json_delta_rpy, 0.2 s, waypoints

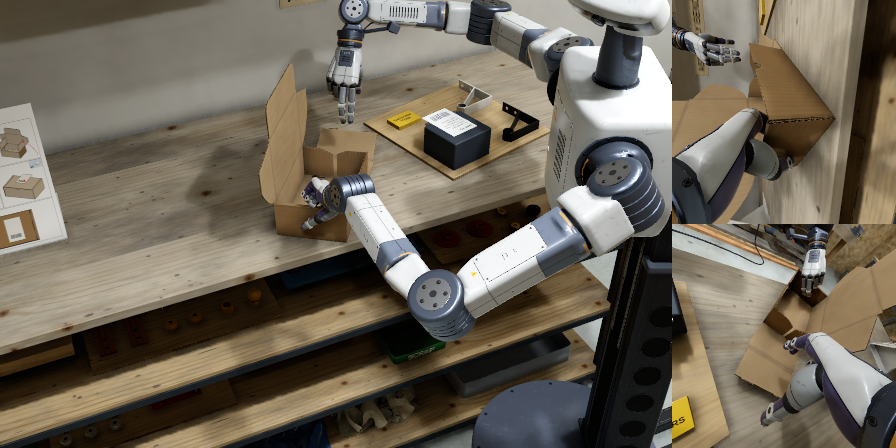R 524 -459 121, -2 -12 -99, 22 97 -12, 96, tips 15 -12 123, 24 106 124, 6 106 125, -10 40 66, -22 39 60. L 612 -92 43, 65 -9 -76, 14 99 0, 10, tips 14 -33 124, 23 -58 124, 6 -58 123, -10 -44 55, -22 -42 51. Base. Camera 462 1326 1121, 5 -79 -61, -100 -4 -3

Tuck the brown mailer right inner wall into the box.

{"right": {"position": {"x": -11.0, "y": -48.7, "z": -6.4}, "rotation": {"roll": 4.2, "pitch": -0.8, "yaw": -0.1}, "thumb": {"thumb_x": -0.1, "thumb_y": 0.0, "thumb_z": 0.4}, "index": {"index_x": 0.1, "index_y": 0.2, "index_z": -0.1}, "middle": {"middle_x": 0.0, "middle_y": 0.1, "middle_z": 0.0}, "ring": {"ring_x": -0.1, "ring_y": 0.1, "ring_z": -0.1}, "little": {"little_x": 0.2, "little_y": 0.0, "little_z": -0.1}}, "left": {"position": {"x": 0.9, "y": 0.7, "z": -7.8}, "rotation": {"roll": 0.2, "pitch": 0.4, "yaw": 0.0}, "grip": 0.09, "thumb": {"thumb_x": -0.6, "thumb_y": -1.8, "thumb_z": -0.3}, "index": {"index_x": 0.0, "index_y": 0.1, "index_z": 0.0}, "middle": {"middle_x": 0.0, "middle_y": 0.1, "middle_z": 0.0}, "ring": {"ring_x": 0.2, "ring_y": 0.2, "ring_z": 1.2}, "little": {"little_x": 0.6, "little_y": 0.0, "little_z": 0.2}}}
